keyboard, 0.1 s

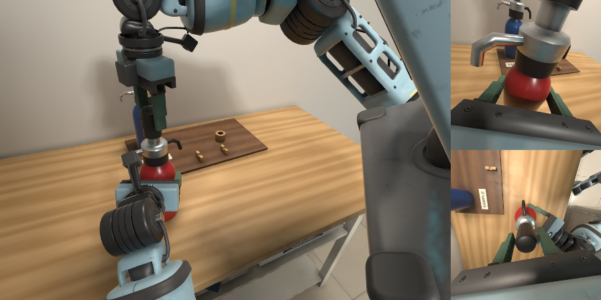R -127 241 436, 2 100 -1, 71 -2 -71, 47. L -129 393 435, -6 36 93, 100 -1 6, 78. Base. Camera 504, 4 58 82, 100 -6 0

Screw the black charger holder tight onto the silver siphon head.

R> q12 L> x10
